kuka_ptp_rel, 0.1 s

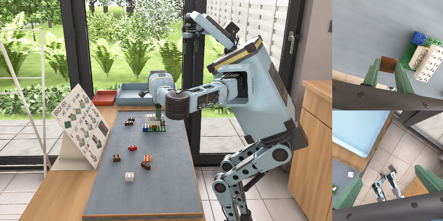R joints 153 55 -87 99 -67 115 -109, 459 -320 1110, 0 0 -100, -38 -93 0, 110. L joints 114 67 -77 125 91 -96 90, 420 306 879, 0 -1 -100, 53 -85 0, 31. Torso joints 337. Base. Camera -136 1547 1446, 36 -86 -36, -92 -38 0

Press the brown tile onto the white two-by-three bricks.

L: PTP_REL {A1 1.95, A2 -4.01, A3 -1.77, A4 -2.71, A5 0.43, A6 -0.13, A7 0.34}
L: GRIP(21.5)
